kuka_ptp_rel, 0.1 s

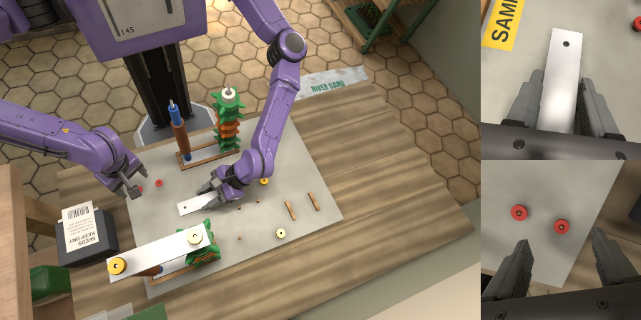R joints 115 47 51 111 78 78 8, 466 -200 86, 0 0 -100, 45 -90 0, 65. L joints 66 21 99 66 92 65 -83, 575 -34 32, -4 -71 -71, -100 6 0, 39. Torso joints 694. Base. Camera 785 -66 786, -34 22 -91, 42 91 6

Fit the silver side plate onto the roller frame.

L: PTP_REL {A1 0.26, A2 0.13, A3 0.03, A4 0.27, A5 -0.03, A6 0.18, A7 0.24}
L: GRIP(0.2)
